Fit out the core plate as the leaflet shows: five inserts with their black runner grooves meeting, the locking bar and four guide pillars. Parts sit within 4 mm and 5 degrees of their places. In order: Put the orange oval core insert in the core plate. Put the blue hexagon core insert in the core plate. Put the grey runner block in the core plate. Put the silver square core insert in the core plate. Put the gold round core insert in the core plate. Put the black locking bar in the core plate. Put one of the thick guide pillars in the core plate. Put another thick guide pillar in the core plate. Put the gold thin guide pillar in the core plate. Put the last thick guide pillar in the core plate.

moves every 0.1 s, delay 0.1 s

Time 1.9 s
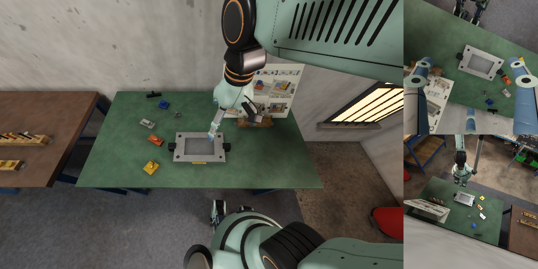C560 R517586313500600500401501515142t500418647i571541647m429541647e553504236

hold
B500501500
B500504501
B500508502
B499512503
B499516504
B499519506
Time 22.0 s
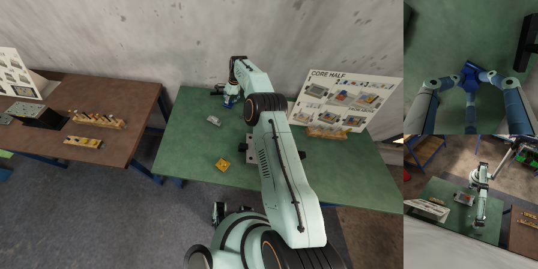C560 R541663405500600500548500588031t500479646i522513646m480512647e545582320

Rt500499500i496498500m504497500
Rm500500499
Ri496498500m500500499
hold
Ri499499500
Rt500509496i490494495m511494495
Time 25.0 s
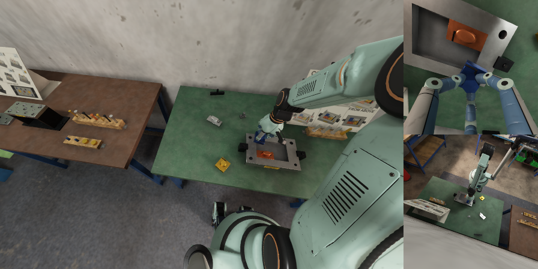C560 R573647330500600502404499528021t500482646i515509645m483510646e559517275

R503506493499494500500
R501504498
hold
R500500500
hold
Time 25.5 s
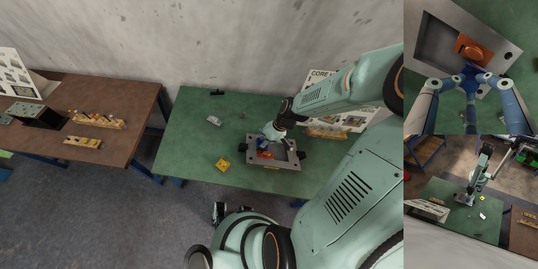C560 R575651325500600501401500517021t500482646i515509645m483510646e561518276

hold
hold
R501499500
R502501500499500499500
R503502500
R502503500
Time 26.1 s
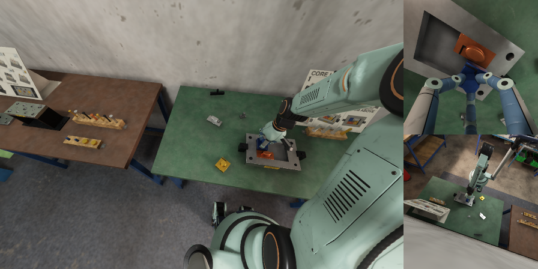C560 R576652325501600500401501517021t500482646i515509645m483510646e561518276

R501504500
R499504500
R499503500
R499503500
R499504501
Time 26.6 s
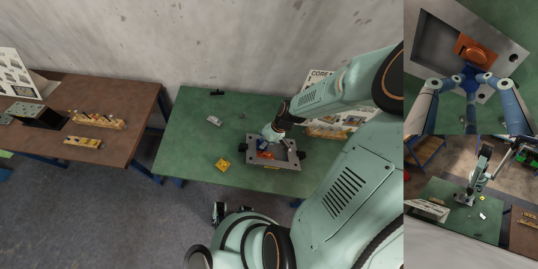C560 R576655325501600500401501517021t500482646i515509645m483510646e562520279

R498504501
R498504501
R499504501
R499504501
R499503500
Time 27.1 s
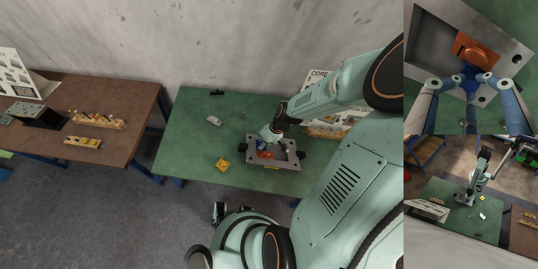C560 R575657326501600500401501517021t500481646i516509645m483510645e562521281

Ri472485480m528484480
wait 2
Rt500517492i479489488m521488488
Rt500505498i493497497m507496497
R500501500t500499500i501500500m499501500
R500499500t500497500i503502500m497502500
R500495500t500495500i505503500m496502500
R500488500t500493500i507504500m494504500
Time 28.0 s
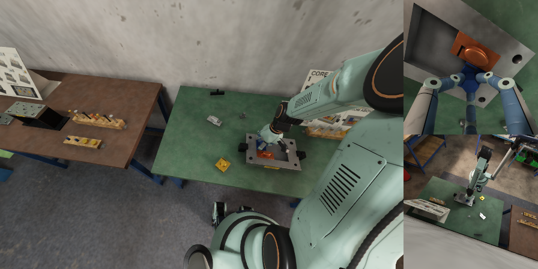C560 R575657326501600500401501517026t500479646i518510646m481511646e562521281

R500476499m495503500
R499467502i503502501m497502501
R496469516499503500500
R492477532499508500500
R488492545500511500500
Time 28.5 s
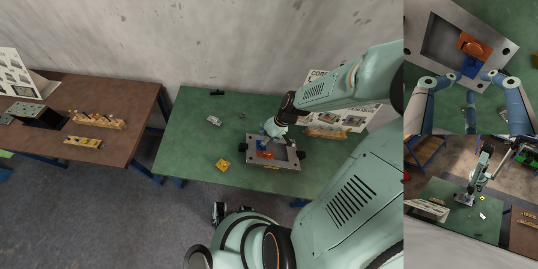C560 R575644329501600500402501519041t500472646i524514646m475514647e559516274

R487503551500512500500
R486509554500512501500
R485511555501513501500
R486512554501513501500
R486512552501513500500
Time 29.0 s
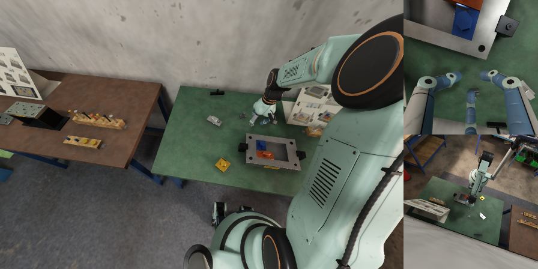C560 R568645356501600499408501540041t500472646i524514647m475514647e558527289

R488513547501511500500
R490515540502509501500
R494516526502506501500
R497515512501503500500
R499510504
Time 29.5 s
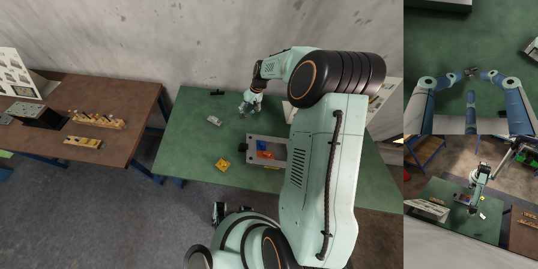C560 R562653378500600499418500557041t500472646i524514647m475514647e556544304

R500506501
hold
hold
hold
R500502500t500504500i496497500m505497500
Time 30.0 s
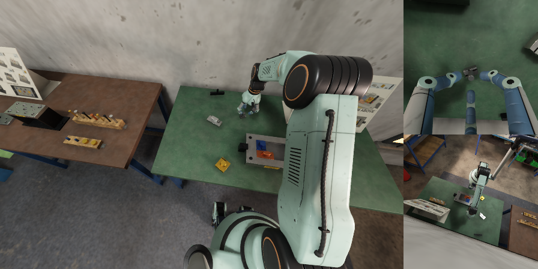C560 R562656379500600500418500557041t500472646i524514647m475514647e556546306

R499505501
R499509501t500504501i495497500m505497500
R499512500t500504501i495498500m505497500
R500512500t500505500i495498500m505497500
R500510500t500506500i495497500m505497500
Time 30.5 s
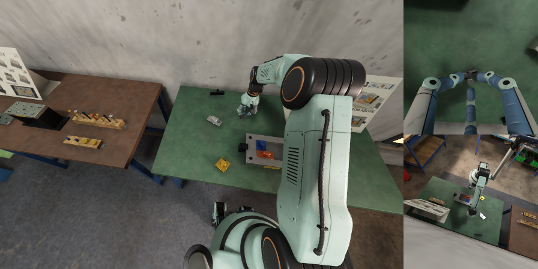C560 R561660379500600500418500557027t500478647i518510647m482511647e556548307

R500507500t500506500i495497500m505497500
R500505500t500505500i495497500m505497500
Rt500506500i495497500m505497500
Rt500506500i495497500m505497500
Rt500501499i495497499m501499499
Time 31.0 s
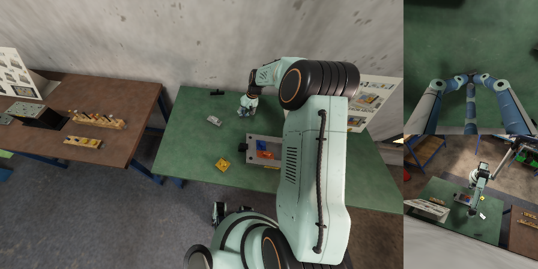C560 R561663380500600500418500557011t500486648i511507648m488507648e556550308

Rt500508495i490494493m511493493
Rt500516490i481489486m521488485
Rt500517491i481489487m521488486
Rt500515492i482490488
Rm519488487
hold
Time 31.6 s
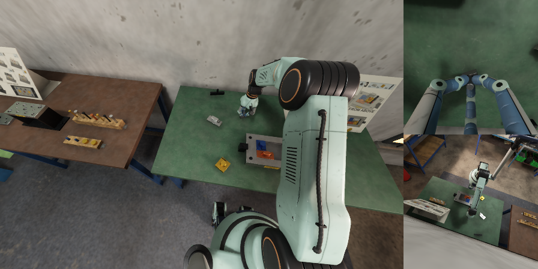C560 R561663380500600500418500557008t500487646i509505646m490506647e556550308

hold
R500492500
R500483499
R502471494500501500500
R506463486500503500500t500516491i482489487m521488486
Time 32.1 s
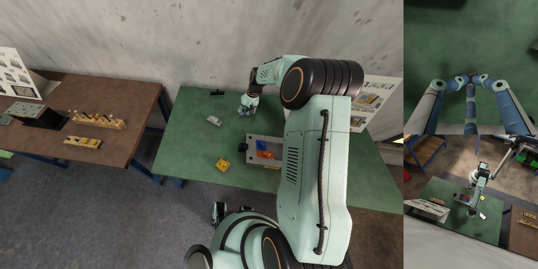C560 R561659379500600500418500557008t500487646i509505646m489506647e556548307

R512467470500506500500t500518490i479488485m523486484
R518477455500509500500t500520489i477487483m525485482
R522485445500511499500t500521488i476486482m526484480
R524489441500512499500
R524491440500512499500
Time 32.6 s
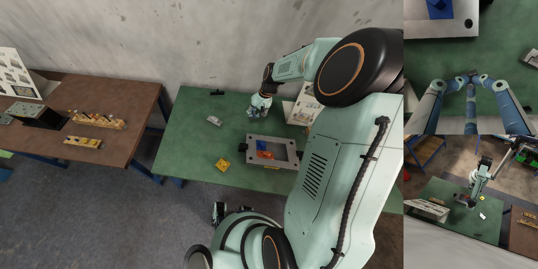C560 R570644358501600502428500569008t500488646i509506646m490506646e559526287

R524492441500512499500
R524493441500512500500
R523496443499512500500
R519506453499510499500
R514517466499507499500
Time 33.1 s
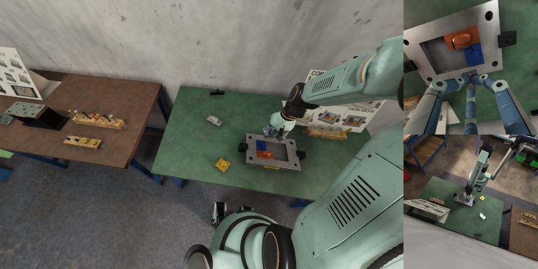C560 R583641327502600503445499583008t500488646i509505646m490506646e561514269

R508521482
R503520494
R500514500500501500500
R499507500
hold
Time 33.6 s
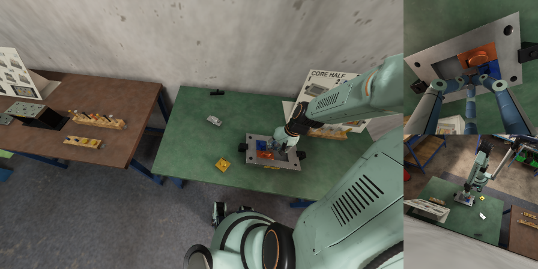C560 R586650319503600502449499586008t500488646i509505646m490506646e564516272

R500501500
hold
hold
hold
hold
R500501500499499500500
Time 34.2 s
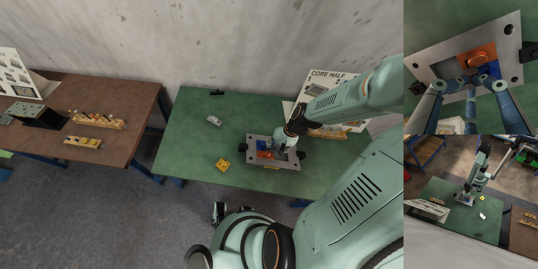C560 R585651320503600502449499586008t500488646i509505646m490506646e564517273

R499502500498499500500
R499503500
R500504500
R500505500
R499506500
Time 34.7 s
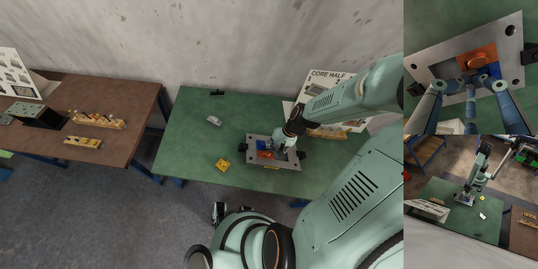C560 R585653320503600500448501586008t500488646i509505646m490506646e564518275

R499505499
R499505498
R498505498
R498505499
R498505499
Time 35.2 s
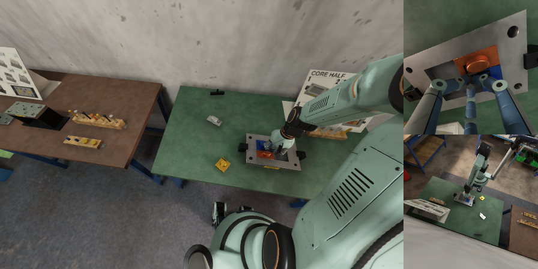C560 R584656319503600501448501586008t500488646i509505646m490506646e565519277

R499505499
R499504499
hold
Rm525483480
hold
Rt499519489i478487483m524484481
Rt500510495i489493493m513492492
R499501499t500499500i500500501m501500500
Rt500498500i502501500m498501500
R500500500t500496500i504502500m497502500
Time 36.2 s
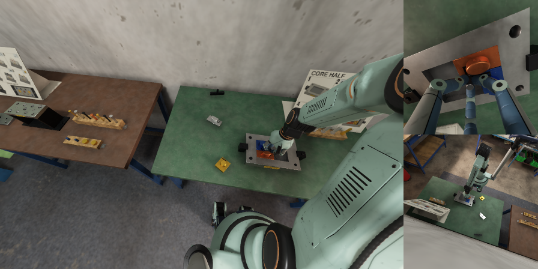C560 R584657319503600501448501586009t500487646i509506646m488507647e565520278

R500496500t500489499i512507499m490506499
R500489500t500477500i521512500m479512499
R499478500500499501500t500482501m483510500
R497465502500497501500t500490500m490506500
R486467510500488500500t500498500
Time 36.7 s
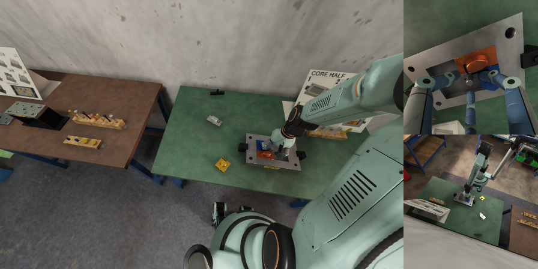C560 R584652319502600501448501585050t500466647i527516646m471517647e564517274

R470478521499475500500
R459491529499467500500
R455501532499464500500
R454506532499462500500
R453507532499462501500
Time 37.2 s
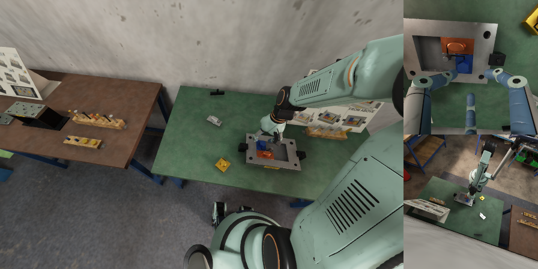C560 R566643332502600500411502546057t500464647i532518646m468518647e555517275

R454507532500463501500
R454507532500463501500
R454507532500462501500
R454507532500462501500
R455507531501463501500
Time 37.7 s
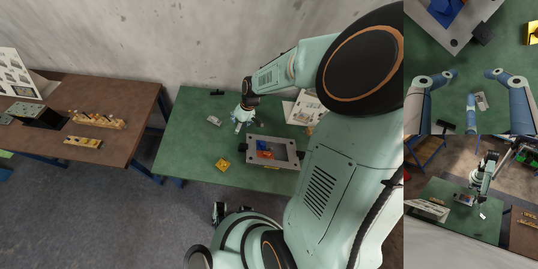C560 R541647350502600499403502477057t500464647i532518646m468518647e545526288

R454507531501463501500
R457508530500465501500
R462510527500469501500
R472513520501477501500
R484516511501487501500
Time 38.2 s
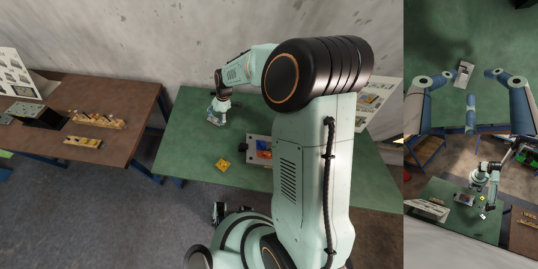C560 R520651364501600499433500426057t500464647i532518646m468518647e537536297

R494513505501494501500
R499507502
R500503500
hold
R500500500
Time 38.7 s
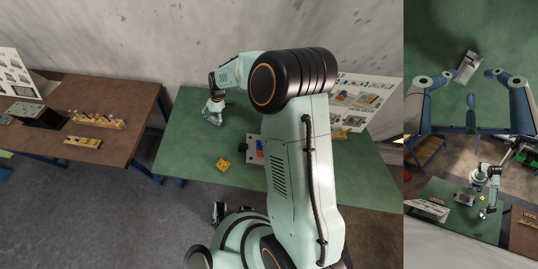C560 R515656368500600500443500418057t500464647i532518646m468518647e534541301

hold
Rt500501500m501499500
R501502500t500505500i497498500m504497500
R501504500
R501507501t500505500i497498500m504498500
R501510501t500505500i497498500m504498500
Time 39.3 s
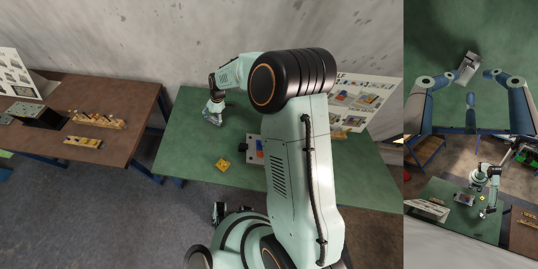C560 R515657368500600500443500418050t500468647i529517646m472516646e534541301

R501512500t500505500i497498500m504498500
R501511500t500505500i497498500m504498500
R501508500t500501500i497498500m504498500
R500505500t500499500i497498501m504498500
Ri497498501m504498500
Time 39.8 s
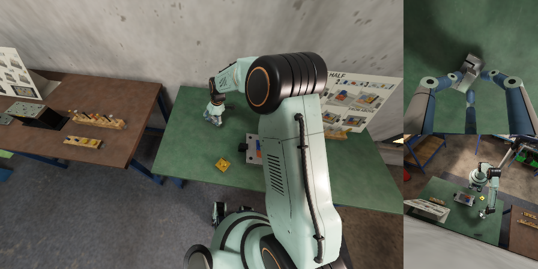C560 R516662368500600500443500418039t500473647i525514646m477513646e534544303

Ri496498500m504498500
Ri495497500m504498500
R500501500i495497500m504497500
Ri495498500m504497500
R500500500i495497500m504497500
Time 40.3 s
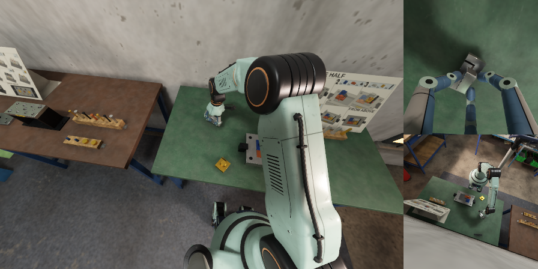C560 R516663368500600500443500418031t500472647i519511647m483510647e534544303

Ri495497500m504498500
Ri495497500m505498500
Ri495497500m505498500
Ri495497500m505497500
Ri495497500m505497500
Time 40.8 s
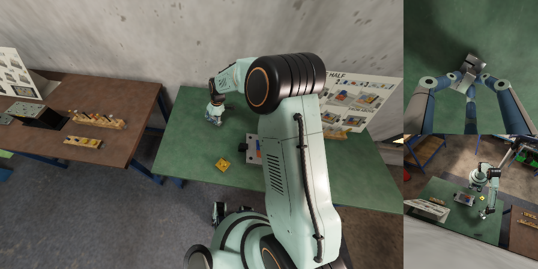C560 R516663368500600500443500418021t500472647i512507647m489507647e534544303

Ri499499499m505496499
Rm506496499
Rt500507498i491494495m508494495
Rt500516494i479488487m518488486
Rt500525488i471483477m526483475
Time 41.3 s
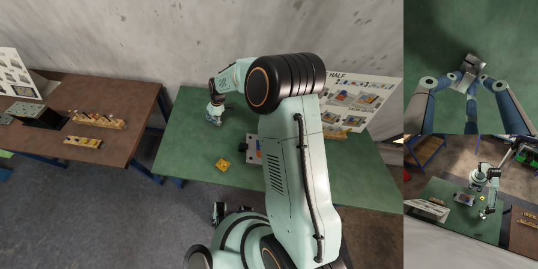C560 R516663368500600500443500418013t500473647i508505646m495505647e534544303

Rt500526487i472483476m527482475
Rm527483475
hold
R500495500
R500489500
R501477499500502500500
R504465498500504500500
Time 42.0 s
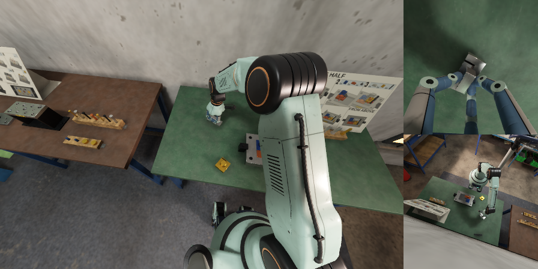C560 R516661368500600500443500418010t500474646i506504645m495504646e534543302

R513461493500513500500
R525469487500525500500
R534480483500533500500
R537489482500536500500
R537494481500537499500
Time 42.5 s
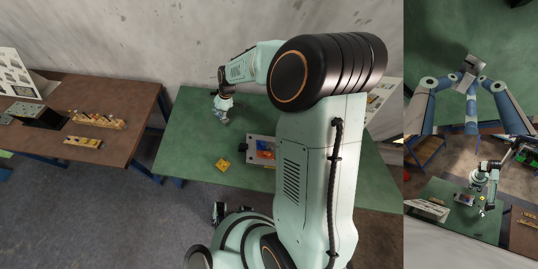C560 R525646363500600500419500441010t500474646i506504645m495504646e540532294

R537495481500536499500
R537495481500536500500
R538494482500536500500
R538494481499536500500
R537495481499537500500
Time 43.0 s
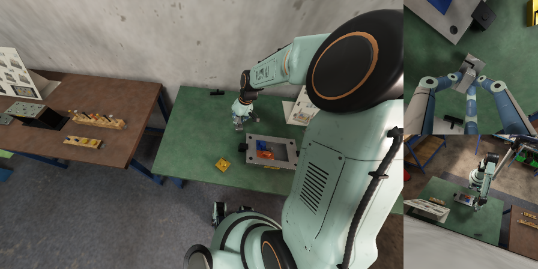C560 R546644353500600501400500507010t500474646i505504645m495504646e549524286

R537495481500537499500
R537494481500536499500
R537494482500536499500
R537494482500537500500
R537495481500536500500
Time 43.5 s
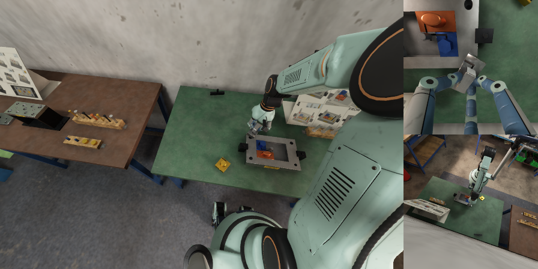C560 R566642343501600501428500569010t500474646i505504645m495504646e556520280

R537495481500536499500
R537495482500536499500
R536496482500536500500
R533502483500533500500
R527512486500527500500
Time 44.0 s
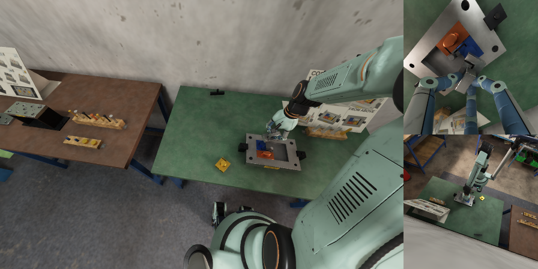C560 R586641332501600501489499599010t500474646i505504645m495504646e563517274

R517518491499517499500
R507518497499507499500
R501513499
R500506500
R500501500
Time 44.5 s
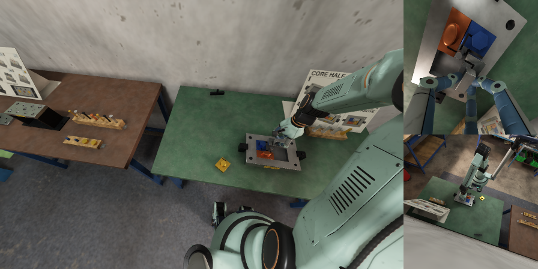C560 R594650328502600500516500599010t500474646i505504645m495504646e568520278

hold
hold
hold
R499500499
R499502499499499501500
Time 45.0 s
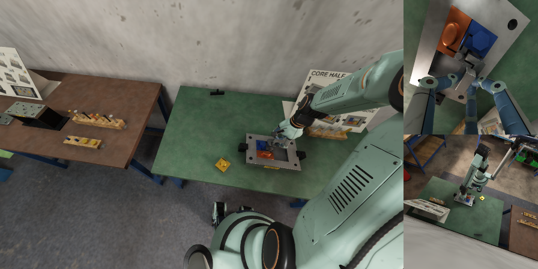C560 R594651328502600500516499599010t500474646i505504645m495504646e568521278

R499503499
R500504500499499500500
R500504500
R499503500
R499503500
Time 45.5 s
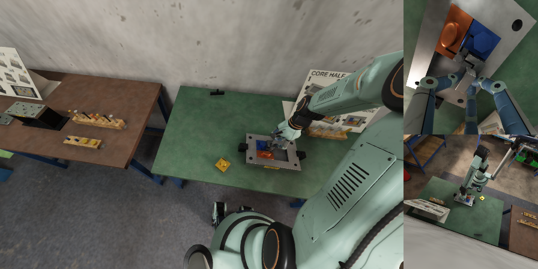C560 R594654328501600499515501599010t500474646i505504645m495504646e569522280

R499503501
R498503501
R498503501
R498504501
R499504501
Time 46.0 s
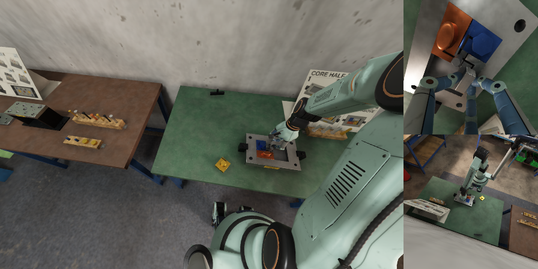C560 R593657329501600499515501599010t500474646i505504645m495504646e570524283

R499503501
R499502501
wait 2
R499503501t500515494i484490489m517490488
R500502500t500501499i498499499m502499499
Rt500498500i501501500m498501500
R500500499t500497500i503502500m497502500
